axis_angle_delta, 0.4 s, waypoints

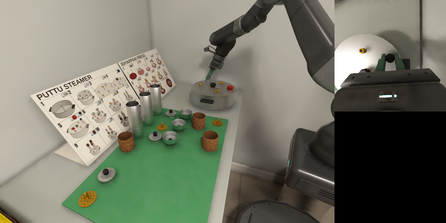R 656 -353 119, 36 8 -93, 22 -97 0, 24. Base. Camera 254 604 468, 53 -68 -50, -80 -59 -4

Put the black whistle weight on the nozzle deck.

position: 0.1 0.0 -0.2; rotation: 0.09 -0.74 -0.67 0.4; gripper: 4.0
base: 0.0 0.0 0.0
